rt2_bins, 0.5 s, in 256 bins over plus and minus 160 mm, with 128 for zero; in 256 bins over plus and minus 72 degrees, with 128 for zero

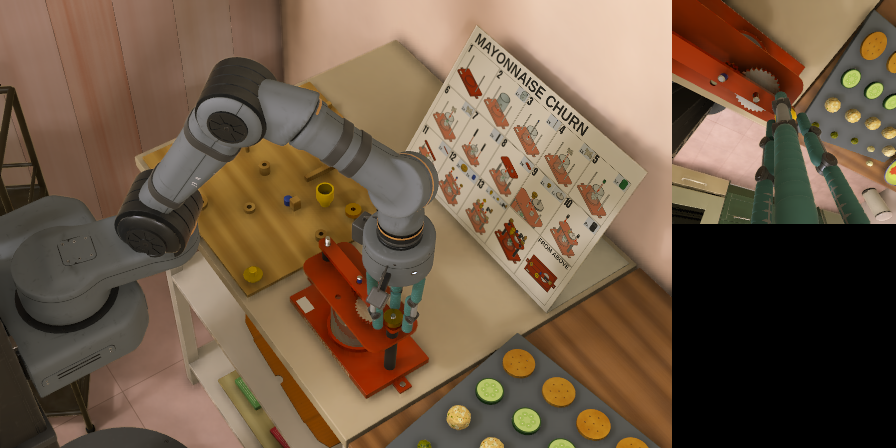R 456 -288 974, 0 0 -100, 98 -20 0, 35. Base. Camera -110 -977 2265, 35 53 -77, 83 -55 0

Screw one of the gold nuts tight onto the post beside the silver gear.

0 128 128 128 128 128 128 216 128 128 128
